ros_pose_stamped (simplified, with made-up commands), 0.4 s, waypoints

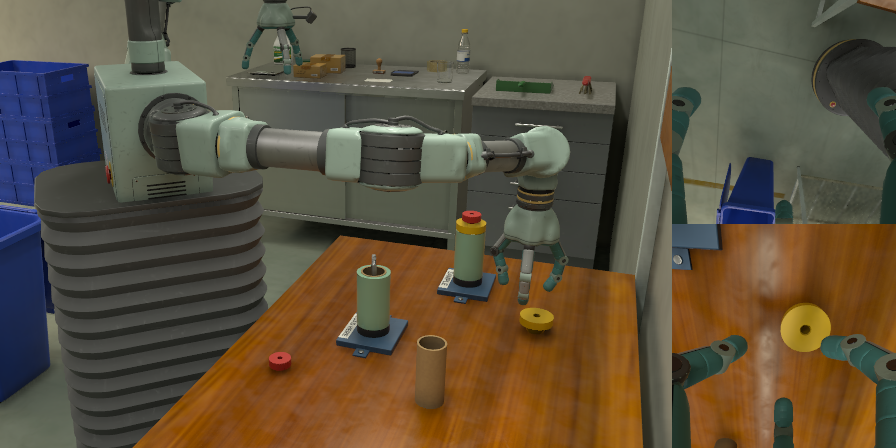R 571 -460 92, -1 1 -100, 36 -93 -1, 70, tips 0 -43 146, 37 22 146, -37 21 146. L 383 354 374, 0 0 -100, 0 -100 0, 142, tips 0 82 147, 71 -41 147, -71 -41 147. Base. Camera -135 -1364 635, 34 87 -36, 93 -37 -1
right_pose: {position: {x: 0.5713, y: -0.4604, z: 0.0916}, orientation: {x: -0.983, y: -0.181, z: 0.003, w: 0.005}}
right_gripper: {position: 0.0698}
right_thumb: {thumb_x: 0.0000, thumb_y: -0.0428, thumb_z: 0.1463}
right_index: {index_x: 0.0368, index_y: 0.0218, index_z: 0.1460}
right_middle: {middle_x: -0.0375, middle_y: 0.0211, middle_z: 0.1461}
left_pose: {position: {x: 0.3832, y: 0.3541, z: 0.3744}, orientation: {x: 1.000, y: 0.000, z: -0.001, w: 0.000}}
left_gripper: {position: 0.1421}
left_thumb: {thumb_x: 0.0000, thumb_y: 0.0820, thumb_z: 0.1466}
left_index: {index_x: 0.0711, index_y: -0.0410, index_z: 0.1465}
left_middle: {middle_x: -0.0711, middle_y: -0.0410, middle_z: 0.1465}
base: {forward: 0.0000, left: 0.0000, turn_left: 0.000}

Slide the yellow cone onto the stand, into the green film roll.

right_pose: {position: {x: 0.5981, y: -0.4705, z: 0.0778}, orientation: {x: -0.982, y: -0.190, z: -0.002, w: 0.001}}
right_gripper: {position: 0.0703}
right_thumb: {thumb_x: 0.0000, thumb_y: -0.0429, thumb_z: 0.1463}
right_index: {index_x: 0.0369, index_y: 0.0217, index_z: 0.1461}
right_middle: {middle_x: -0.0378, middle_y: 0.0212, middle_z: 0.1462}
left_pose: {position: {x: 0.3826, y: 0.3545, z: 0.3745}, orientation: {x: 1.000, y: 0.000, z: 0.000, w: 0.001}}
